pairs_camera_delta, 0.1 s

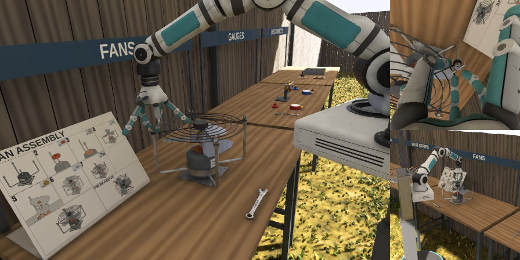R -141 -12 935, 6 94 35, -38 -30 87, 32, tips 0 -24 146, 110 -36 132, 14 19 147, -14 20 147, -111 -36 131. Base. Camera 526, -6 -94 -35

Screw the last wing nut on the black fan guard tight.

position x=+9 y=-10 z=+18 grip=+1 thumb thumb_x=+0 thumb_y=+0 thumb_z=+0 index index_x=+2 index_y=-1 index_z=-2 middle middle_x=+0 middle_y=+0 middle_z=+0 ring ring_x=+0 ring_y=+0 ring_z=+0 little little_x=-2 little_y=-1 little_z=-1 | base forward=+0 left=+0 turn_left=+0.0
